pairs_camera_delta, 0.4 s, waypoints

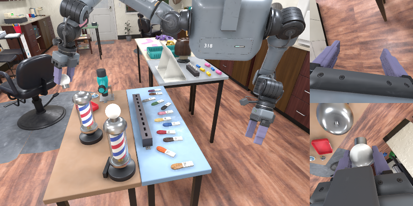R -394 -102 823, -33 83 46, -46 28 -84, 50. L 406 143 786, -26 96 12, 15 -8 99, 94. Camera 641, -2 -87 -50

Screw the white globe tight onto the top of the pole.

R: position x=+54 y=+0 z=+5 rotation rx=+13.9 ry=-25.1 rz=+5.3 grip=-5 | L: position x=+0 y=+0 z=+0 rotation rx=+0.1 ry=+0.0 rz=+0.0
